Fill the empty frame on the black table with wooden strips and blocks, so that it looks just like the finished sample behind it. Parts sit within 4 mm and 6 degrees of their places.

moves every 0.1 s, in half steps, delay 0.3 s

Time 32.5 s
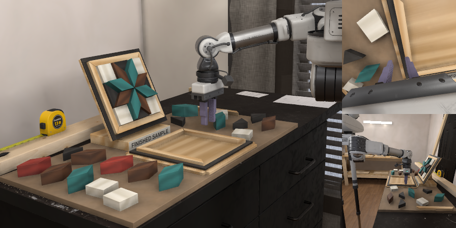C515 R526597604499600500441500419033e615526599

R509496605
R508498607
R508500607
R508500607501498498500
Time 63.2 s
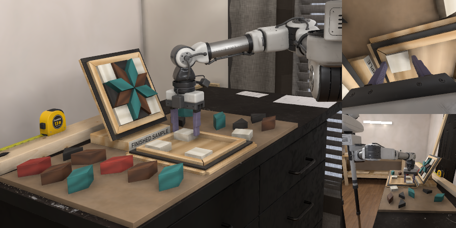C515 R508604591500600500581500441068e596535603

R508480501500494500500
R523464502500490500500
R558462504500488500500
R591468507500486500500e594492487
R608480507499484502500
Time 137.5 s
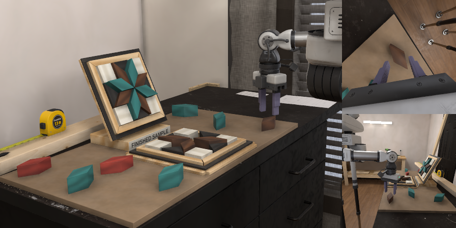C515 R576599619500600500550500413052e656538578

R498514499
hold
hold
hold
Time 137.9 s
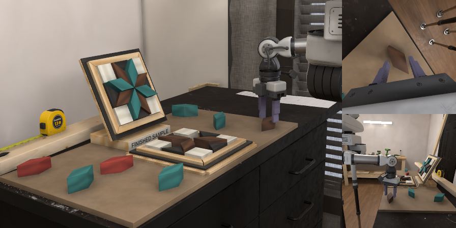C515 R576604619500600500549500413052e656540579

R500500500500500500480
hold
hold
hold
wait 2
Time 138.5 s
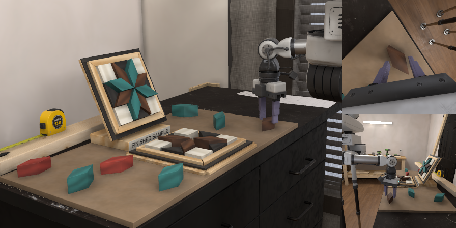C515 R576604619500600500549500413037e656541579

R497492497500496500492
R490478492500492500500
R469470480500488500500
R439468461500484500500
R421472448500484500500
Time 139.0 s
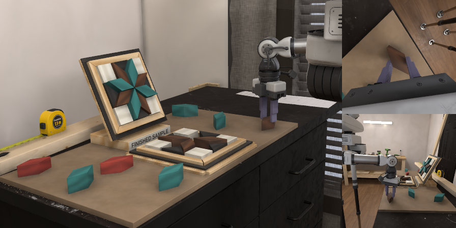C515 R575602618500600500552500415037e656539579

R415476446500486500500
R416480444498486499500
R416482444500488500500
R414484444499488502500
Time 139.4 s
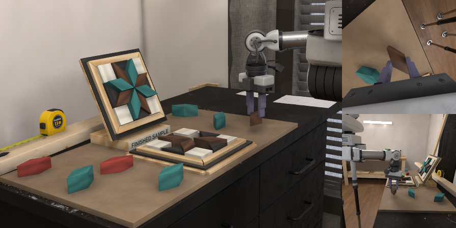C515 R560596608500600501561500421037e646535586

R414486444499488502500
R416488444500488500500
R414490444500488500500
R414492444499488502500
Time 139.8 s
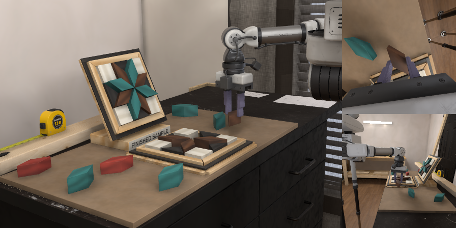C515 R541592596500600500568500427037e630532595

R414496444499486502500
R426500452500484500500
R448506467500482500500
R473508482499486502500
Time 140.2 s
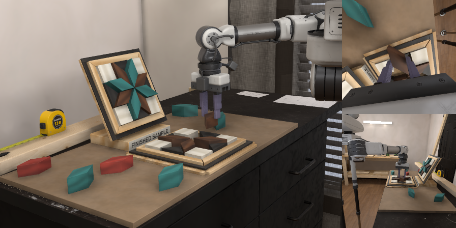C515 R522591584500600500575500434037e610530601

R489504494
hold
R500500500
hold
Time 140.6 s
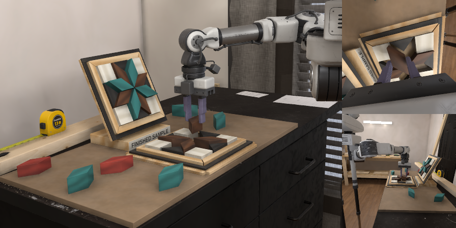C515 R514592579500600500581500441037e601530602

R500510500
R501530498
R501542498
R501540504
R502530505
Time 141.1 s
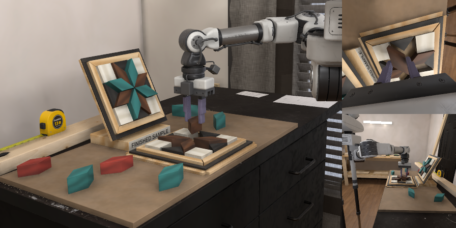C515 R514593579500600500581500441037e601532602

R501520503
R500510500
hold
R500502500
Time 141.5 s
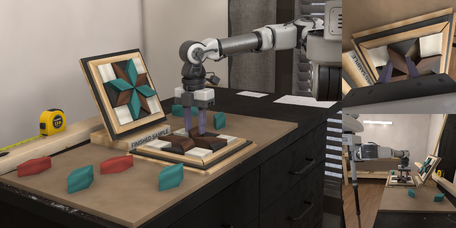C515 R515601579500600500581500441037e601535603

hold
hold
R500502500501502498515
hold
R500502500502500501500
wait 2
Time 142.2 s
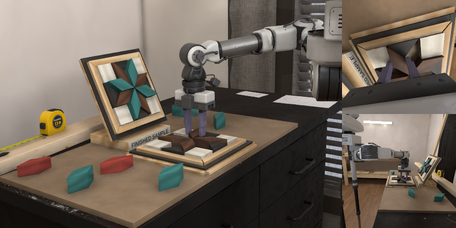C515 R515602579500600500581500441037e600535603

hold
R502490505
R506476513
R515470535500502500500
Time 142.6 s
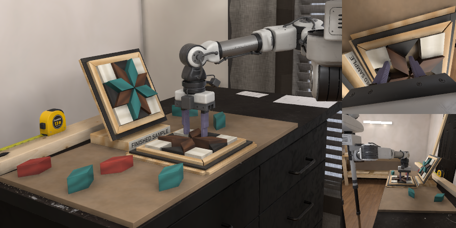C515 R515602579500600501581501441052e601535603

R529476568498504499500
R540482589498504499500
R543486594500504500500
R542490596
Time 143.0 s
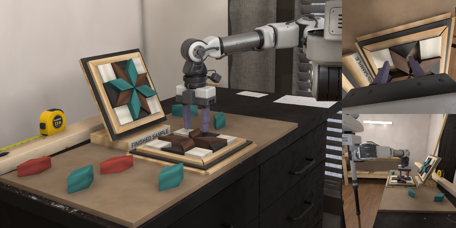C515 R517597585500600501580500440052e606533602

R542494596
R542496596501502498500
R542498596501504498500
R537504581
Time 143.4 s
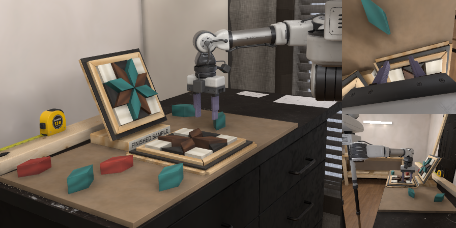C515 R526595605500600500579500438052e617534600

R529512561502504501500
R516512538
R507506515
hold
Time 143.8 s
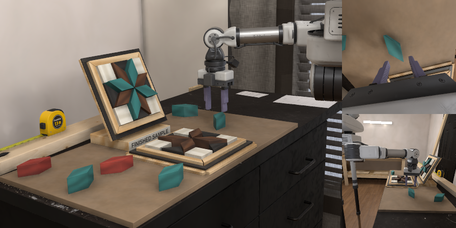C515 R535595624500600500578500437052e621536599

hold
R500512500
R499524497e501520504
R499528497
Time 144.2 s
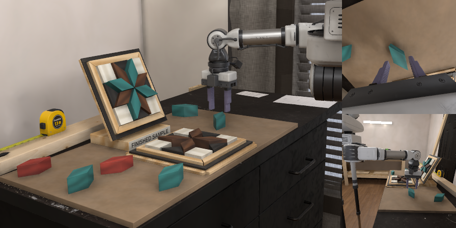C515 R537596627500600501577500436052e622536599

R500522500
R500512500
hold
hold
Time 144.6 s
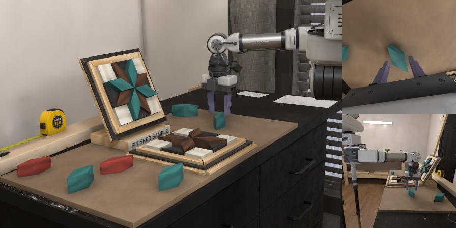C515 R537601627500600501577500436052e622539600

hold
R500500500500500500480
hold
hold
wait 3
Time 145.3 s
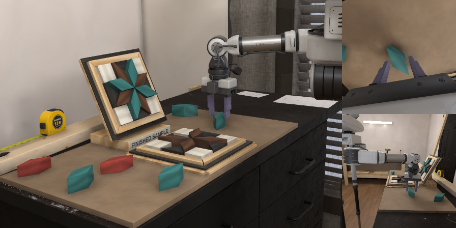C515 R537602627500600501577500436052e622540600

R499490497500494500500
R499472491500488500492
R494458470500478500500
R485454440498470499500
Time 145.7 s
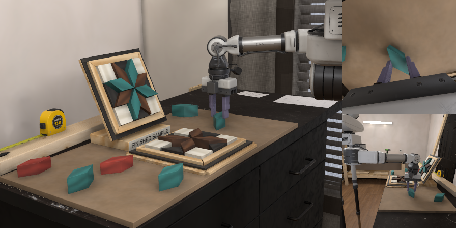C515 R537602627500600501577500436037e622539600

R478460413498466499500
R474470399498468499500
R474480395500472500500
R473486391498474499500
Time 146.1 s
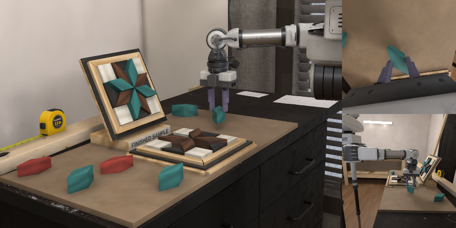C515 R534593618500600501587500451037e622535599

R471490390498474499500
R473494391498476499500
R473496391497474501500
R473500392497472501500
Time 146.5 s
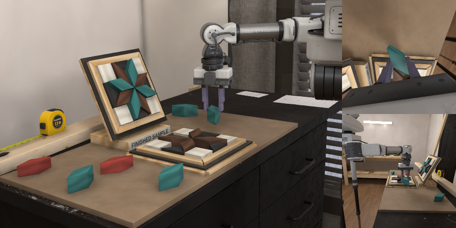C515 R528589595501600501596500471037e616532600

R472502394498470499500
R475504398500466500500
R480506419500468500500
R487506453498472499500
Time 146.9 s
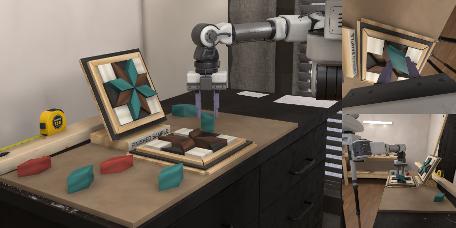C515 R522588571500600500600500491037e604530602

R494504481497480501500
R498502495
hold
R500500500
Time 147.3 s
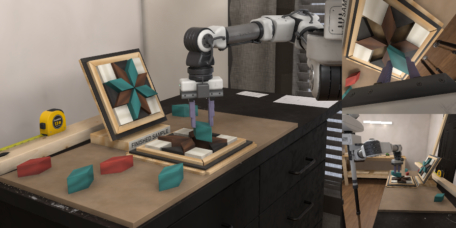C515 R518590556501600500599499514037e595530602

hold
R500506500
R500520500503500499500
R500530500
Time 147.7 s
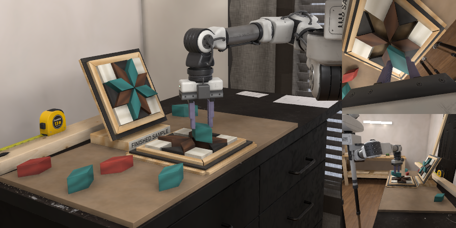C515 R518590556500600500599500516037e595531603

R500532500502500501500
R501528498
R501522498
R500516500
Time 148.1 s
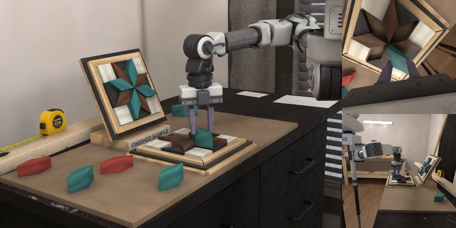C515 R518595556500600501599499516037e594533603

R500512500
R502508501
R500504500
hold
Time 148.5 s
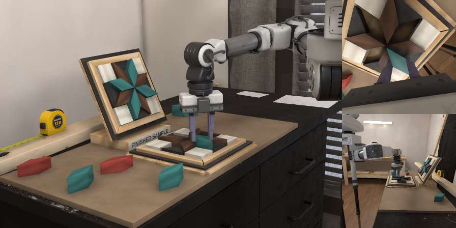C515 R518600556500600501599500516037e594534603

hold
R500502500500500500515
hold
hold
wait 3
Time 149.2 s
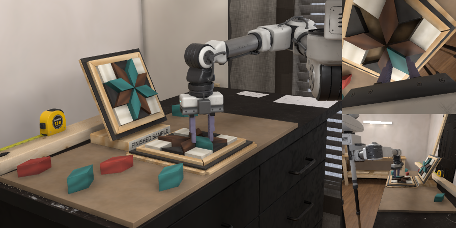C515 R518600556500600501599500516037e594535603

R499488497500504500500
R496468492500508500500
R485456469500512500500
R472460435500518500500
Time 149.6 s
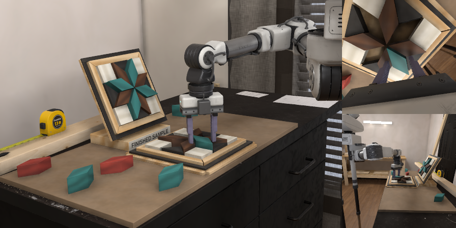C515 R518600556500600501599500515052e594534603

R462474410500520500500
R457490400500518500500
R457500400500516500500
R457508400498516499500
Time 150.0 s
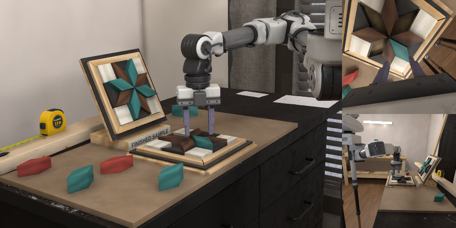C515 R514591546500600501600500504052e581528601

R459514400497518501500
R459520400499518502500
R465520415499518502500
R474516442500518500500
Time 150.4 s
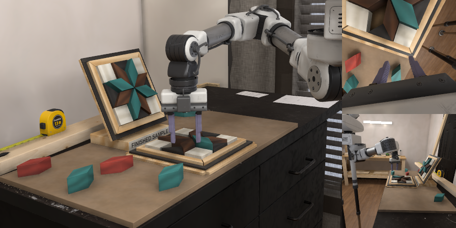C515 R503592521500600500599500490052e557524593

R487512470500514500500
hold
R501500498
R500500500
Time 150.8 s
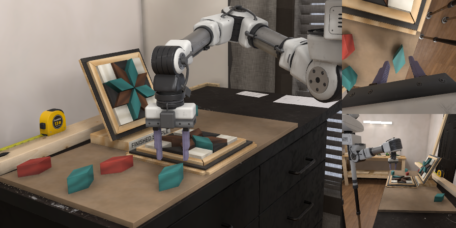C515 R498596508501600501598500478052e542524584

hold
hold
R500512500
R500524500
R498528499
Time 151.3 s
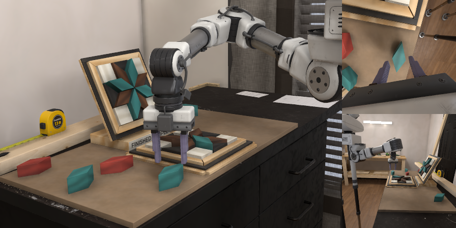C515 R497596508500600501597500477052e542524584

R500524500
R500514500
hold
hold
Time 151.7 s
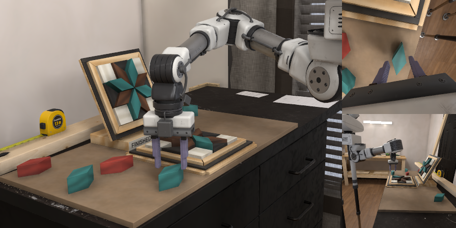C515 R497601508500600500597500477052e541527584

hold
R500500500500500500480
hold
hold
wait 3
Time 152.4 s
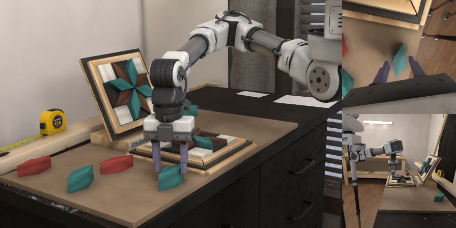C515 R497602508500600501597500477043e541527584

R501488504498504499492
R502468513498508499500
R502454537500514500500
R505448570500518500500
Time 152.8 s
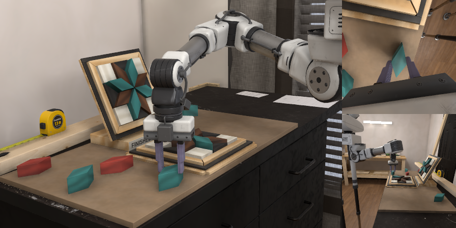C515 R497601508500600500597500476037e542527584

R505452593500520500500
R505460604500518500500
R504468608500516500500
R503474610500516500500
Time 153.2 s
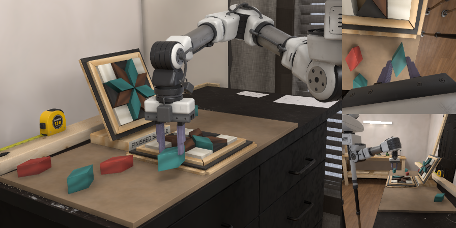C515 R498591521500600500593500464037e555522591

R506482608500518500500
R505492610502520501500
R504502595502520501500
R504516565500518500500
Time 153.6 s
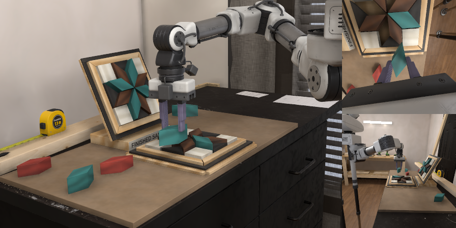C515 R500585545500600499588500453037e573522597

R502518535501514498500
R500510513
hold
hold
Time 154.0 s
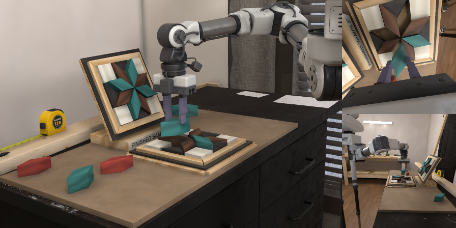C515 R501587560500600499581499441037e581524600

hold
R500514500502500501500
R500528500504498501500
R501534498
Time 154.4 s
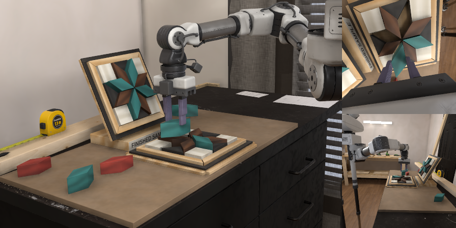C515 R501587560500600500581500441037e581524600

R499532497
R501524498
R502514501
R502510501
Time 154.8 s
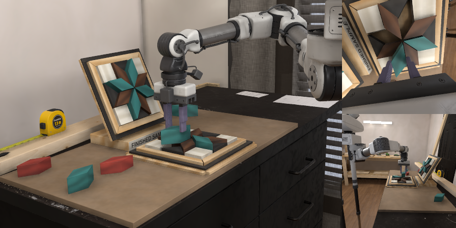C515 R500595560500600501581501441037e580526600

R500508500
R500510500
R500514500
R500514500
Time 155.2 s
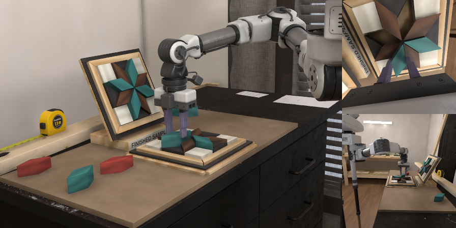C515 R501597560500600501581501442037e580527601

R500512500
hold
R500502500
hold
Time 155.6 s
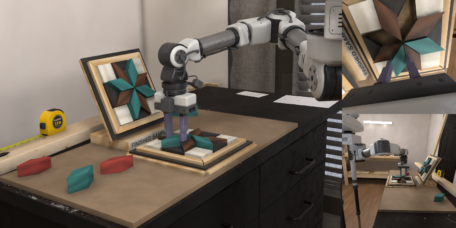C515 R501600560500600501581501442037e580528601

hold
R500500500500500500515
hold
hold
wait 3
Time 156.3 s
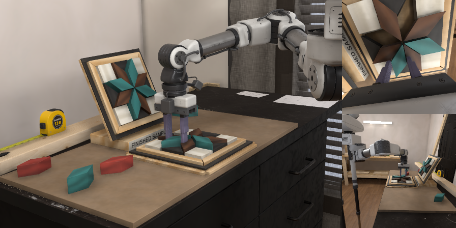C515 R501600560500600501581501442052e579529601

R497492497500502500500
R491478490500504500500
R471474475500506500500
R444480450500510500500
R424488433500510500500
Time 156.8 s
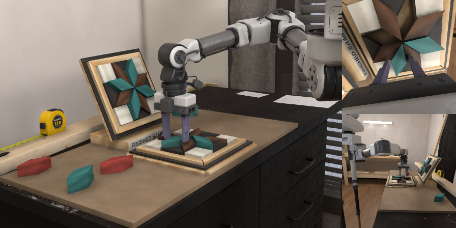C515 R500598559500600501580501440052e579528600

R420494427500508500500
R422494427499508502500
R424494428499506502500
R422496427500506500500
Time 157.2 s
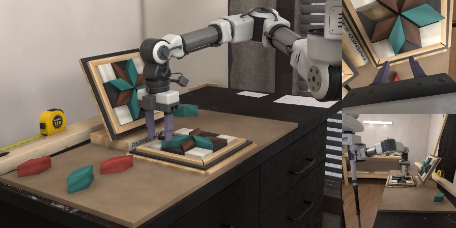C515 R485595546500600501576500435052e560526595

R422498427500506500500
R422500427499506502500
R421500429499506502500
R421502429499508502500
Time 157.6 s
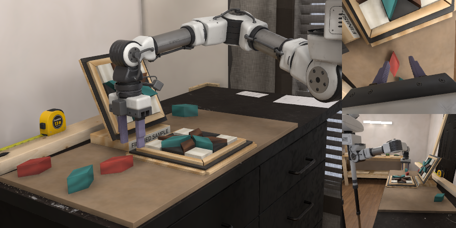C515 R468594531501600500573500431052e540527583

R422504427499508502500
R431508437501510503500
R448514454501510503500
R469512474499508502500
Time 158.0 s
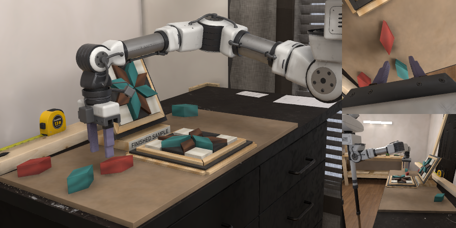C515 R451594515500600500569499428052e524530567

R486506491
hold
hold
R501512498500498500500
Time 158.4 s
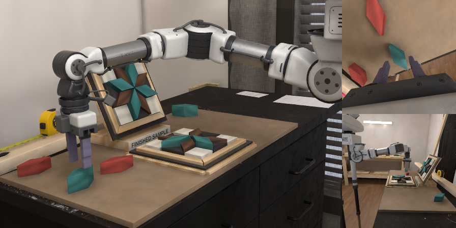C515 R443596508500600500565500424052e517532559

R501524498
R502528501
R502522501
R500512500
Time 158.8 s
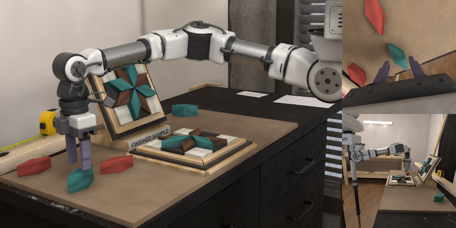C515 R444599508500600500565500424052e517533559

R500504500
hold
hold
R500500500500500500480
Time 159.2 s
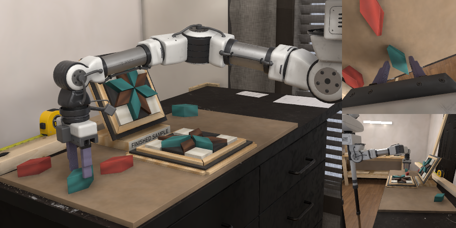C515 R444602508500600500565500424052e517535559

hold
hold
hold
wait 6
R503488503500502500492
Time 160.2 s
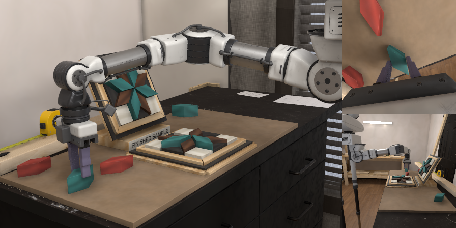C515 R444602508500600500565500424037e517535560

R508466507500508500500
R526450522500514500500
R554446545500518500500
R573454562500518500500
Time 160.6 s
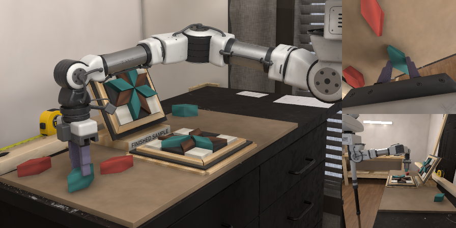C515 R444599509500600500563500423037e518533560

R583468570501516498500
R585478571499514497500
R584482573499514497500
R586486573501512498500
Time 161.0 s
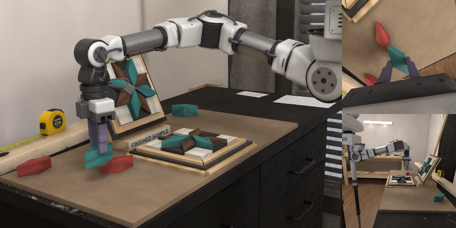C515 R459589521499600500553501415037e531525574

R587490571501512498500e594492559
R587494571499512497500e595520562
R586496573498512499500e599526557
R586498573500512500500e605512546
